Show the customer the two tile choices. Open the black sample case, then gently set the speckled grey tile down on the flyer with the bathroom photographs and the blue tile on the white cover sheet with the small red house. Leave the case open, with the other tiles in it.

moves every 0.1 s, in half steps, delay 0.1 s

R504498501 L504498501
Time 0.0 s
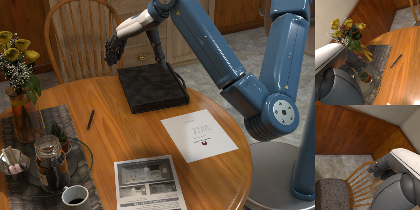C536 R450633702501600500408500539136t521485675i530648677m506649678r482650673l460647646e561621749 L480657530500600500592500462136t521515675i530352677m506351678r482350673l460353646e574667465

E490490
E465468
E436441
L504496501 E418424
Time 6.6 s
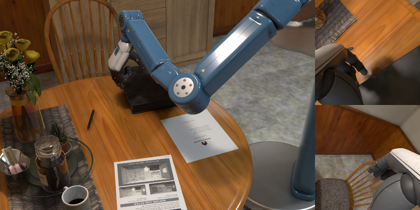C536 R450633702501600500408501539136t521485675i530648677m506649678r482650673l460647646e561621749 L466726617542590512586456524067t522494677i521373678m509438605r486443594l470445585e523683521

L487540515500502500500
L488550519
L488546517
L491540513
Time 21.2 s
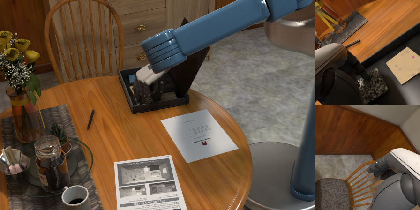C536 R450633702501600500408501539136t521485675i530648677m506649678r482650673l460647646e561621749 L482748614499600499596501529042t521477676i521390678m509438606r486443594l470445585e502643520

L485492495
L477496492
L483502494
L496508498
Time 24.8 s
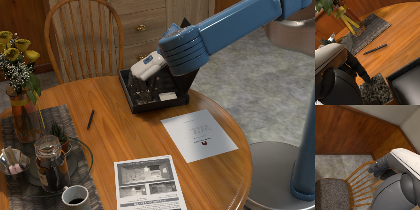C536 R450633701501600500408501539136t521485675i530648677m506649678r482650673l460647646e561621749 L480727580499600500596502529031t522469676i522398678m509436589r485439579l469441572e520627486

L507496389e586478413
L507496389
L507498389
L509498389
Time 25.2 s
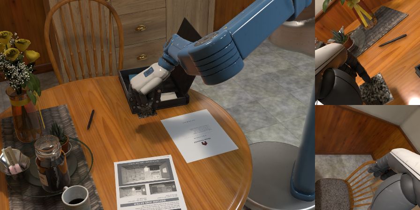C536 R451633702501600500408501539136t521485675i530648677m506649678r482650673l460647646e561621750 L481728556499600499596501529031t522469676i522398678m509436589r485439579l469441572e540622468

L507496389
L507496389
L507496389
L507496389e599480462
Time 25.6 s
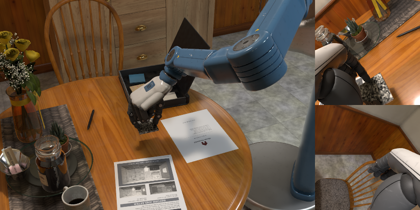C536 R450633702501600500408501539136t521485675i530648677m506649678r482650673l460647646e561621750 L482728536499600499596501529031t522469676i522398678m509436589r485439579l469441572e562617456

L507496389e597484466
L507496391
L507496391
L507498393
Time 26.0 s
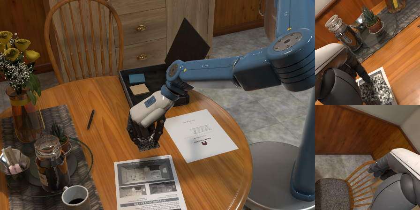C536 R451633702501600500408501539136t521485675i530648677m506649678r482650673l460647646e561621750 L483728512499600499596501529031t522469676i522398678m509436589r485439579l469441572e583613449

L506508399
L507522411e536494494
L505538435
L504552463
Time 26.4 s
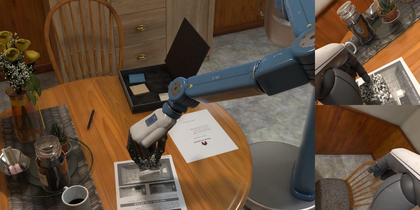C536 R451633702501600500408501539136t521485675i530648677m506649678r482650673l460647646e561621750 L484734493499600500596501529031t522469676i522398678m509436589r485439579l469441572e592611448

L503556488
L502544500
L502526504
hold
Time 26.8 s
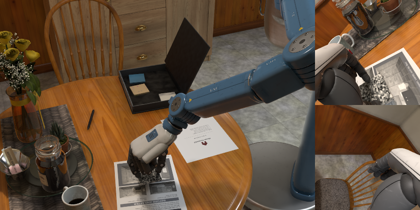C536 R450634702501600500408501539136t521485675i530648677m506649678r482650673l460647646e561621749 L484743492499600499596501529031t522469676i522398678m509436589r485439579l469441572e587613448

hold
L502496502500500500500
hold
hold
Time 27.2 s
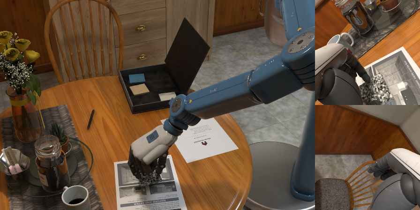C536 R451633702501600500408501539136t521485675i530648677m506649678r482650673l460647646e561621750 L484743492499600500596501529031t522469676i522398678m509436589r485439579l469441572e586613449

L502510500
L502524498
L502524498
L504516500
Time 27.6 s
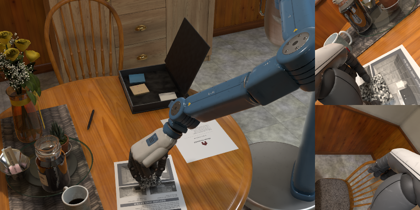C536 R450634702501600500408501539136t521485675i530648677m506649678r482650673l460647646e561621750 L484748491499600500596501529031t522469676i522398678m509436589r485439579l469441572e583614449

L502508502
L502506502
L502506502
L504506500
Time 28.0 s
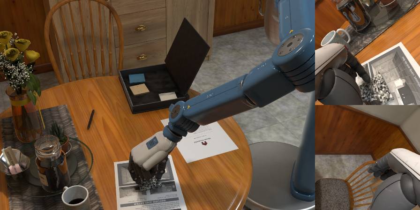C536 R451633702501600500408501539136t521485675i530648677m506649678r482650673l460647646e561621750 L484750492499600500596501529031t522469676i522398678m509436589r485439579l469441572e582614450

hold
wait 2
Lt501478495i502521495m500501501r500500501
Lt501490498i501510498m500502507r501503504l500500503
Lt500503500i500497500m500501508r500501507l502504507
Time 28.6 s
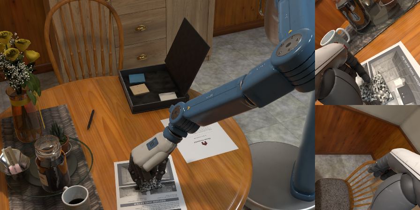C536 R450633702501600500408501539136t521485675i530648677m506649678r482650673l460647646e561621749 L484750492499600500596501529030t522469676i522398678m509437591r486440581l469441573e581614450

Lt500508500i500492500m500502512r500502508l501503506
Lt499509500i499491500m500501510l501503508
Lt499510500i499491500m500500508
Lt500506500i500497500r500500503
